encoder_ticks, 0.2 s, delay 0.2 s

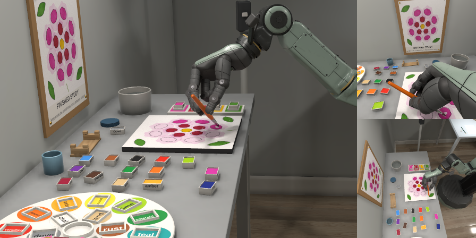R joints -14 11 123 10 -86 45, 605 214 88, 11 60 -79, 97 -24 -5, 6, tips 20 43 149, 31 66 150, 8 69 150, -14 52 68. Torso joints 532. Camera 356 1390 425, 25 -93 -29, -97 -24 -5
1894,2175,3444,2160,1065,2559,6,20,43,149,31,66,150,8,69,150,-14,52,68,532

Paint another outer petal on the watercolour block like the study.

1888,2189,3424,2156,1073,2563,0,24,61,143,28,53,145,8,63,147,-13,52,68,532
